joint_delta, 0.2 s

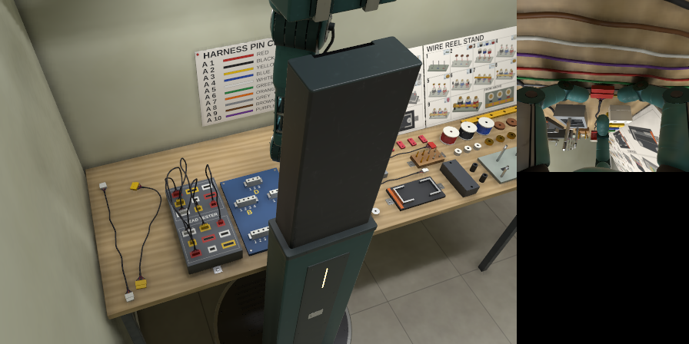R joints 38 -6 78 -27 -94 0, 214 -238 789, 4 -50 -87, 89 -37 25, 43, tips 0 -29 137, 26 15 136, -26 15 136. Torso joints 830. Base. Camera -630 386 1924, 61 -26 -75, -38 -93 2

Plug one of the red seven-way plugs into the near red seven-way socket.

R500500500500500500492t500506500i496497500m504498500
